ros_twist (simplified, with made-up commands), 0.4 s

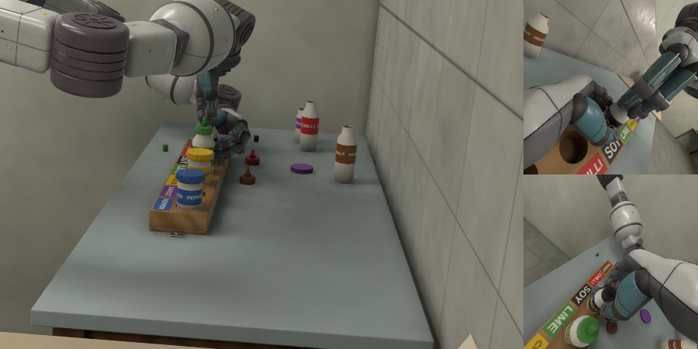R 603 272 151, 0 0 -100, -37 93 0, 42, tips 22 27 153, 33 89 155, 9 89 155. L 605 278 80, -35 -89 -30, -93 36 0, 41, tips 21 -28 153, 34 -89 154, 9 -89 154. Base. Camera 1040 -1432 554, -17 94 -29, 98 20 7

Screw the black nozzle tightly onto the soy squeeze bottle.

right_twist: {linear: {x: 0.002, y: -0.002, z: -0.007}, angular: {x: 0.00, y: 0.00, z: 1.35}}
right_gripper: {position: 0.028}
right_thumb: {thumb_x: 0.000, thumb_y: 0.023, thumb_z: 0.000}
right_index: {index_x: 0.000, index_y: -0.020, index_z: 0.000}
right_middle: {middle_x: 0.000, middle_y: -0.023, middle_z: 0.000}
left_twist: {linear: {x: 0.000, y: 0.000, z: 0.000}, angular: {x: 0.00, y: 0.00, z: 0.00}}
left_gripper: {position: 0.026}
left_thumb: {thumb_x: 0.000, thumb_y: 0.000, thumb_z: 0.000}
left_index: {index_x: 0.000, index_y: 0.000, index_z: 0.000}
left_middle: {middle_x: 0.000, middle_y: 0.000, middle_z: 0.000}
cmd_vel: {linear: {x: 0.000, y: 0.000}, angular: {z: 0.000}}
